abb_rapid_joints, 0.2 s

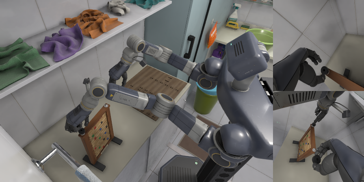R joints 27 98 -55 76 84 -90 8, 551 -73 1224, -1 -1 -100, 75 66 -1, 22, tips 15 28 124, 24 65 125, 6 65 125, -10 43 56, -22 42 51. L joints -32 95 57 46 -83 -82 21, 690 153 1176, 0 0 -100, -83 -56 0, 38, tips 15 -20 124, 24 -73 125, 6 -73 125, -10 -40 66, -21 -39 60. Torso joints 608. Base. Camera 377 571 1852, 9 -70 -70, -99 -14 0
T_ROB_R: MoveAbsJ [27.2,98.1,-55.1,76.3,84.1,-89.6,8.2], vmax, fine, tool0;
T_ROB_R: g_MoveTo 21.7;
T_ROB_R: Set_thumb [14.8,28.4,124.5];
T_ROB_R: Set_index [23.6,65.2,125.1];
T_ROB_R: Set_middle [5.7,65.1,125.4];
T_ROB_R: Set_ring [-10.3,43.0,56.0];
T_ROB_R: Set_little [-22.0,41.8,50.6];
T_ROB_L: MoveAbsJ [-31.9,95.1,57.0,45.8,-83.2,-82.1,21.1], vmax, fine, tool0;
T_ROB_L: g_MoveTo 37.8;
T_ROB_L: Set_thumb [15.1,-20.3,124.2];
T_ROB_L: Set_index [23.8,-73.3,125.2];
T_ROB_L: Set_middle [6.0,-72.9,125.3];
T_ROB_L: Set_ring [-9.8,-40.1,66.4];
T_ROB_L: Set_little [-21.4,-39.2,59.7];
Set_torso [607.5];
Set_base [0.0,0.0,0.0];

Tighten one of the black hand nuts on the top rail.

T_ROB_R: MoveAbsJ [22.0,96.3,-55.2,66.6,85.2,-87.2,-5.7], vmax, fine, tool0;
T_ROB_R: g_MoveTo 6.9;
T_ROB_R: Set_thumb [15.4,43.4,120.5];
T_ROB_R: Set_index [22.6,59.0,123.4];
T_ROB_R: Set_middle [5.5,57.6,122.7];
T_ROB_R: Set_ring [-10.4,43.2,56.0];
T_ROB_R: Set_little [-21.6,41.8,50.5];
T_ROB_L: g_MoveTo 38.4;
T_ROB_L: Set_thumb [15.1,-19.6,124.4];
T_ROB_L: Set_index [23.8,-73.0,125.3];
T_ROB_L: Set_middle [6.0,-73.2,125.4];
T_ROB_L: Set_ring [-9.8,-40.6,66.2];
T_ROB_L: Set_little [-20.9,-39.2,59.0];
